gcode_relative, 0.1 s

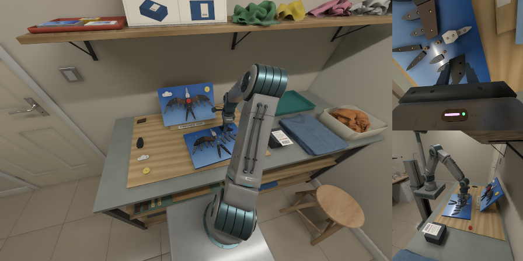R 542 -206 916, -1 1 -100, 97 -24 -1, 35. Base. Head -14 47. Camera 0 130 1543, 66 -17 -73, -25 -97 0

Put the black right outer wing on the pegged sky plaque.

G91 G1 X-3.3 Y-9.3 Z-6.4 A0.1 B0.0 C1.0 S21.7
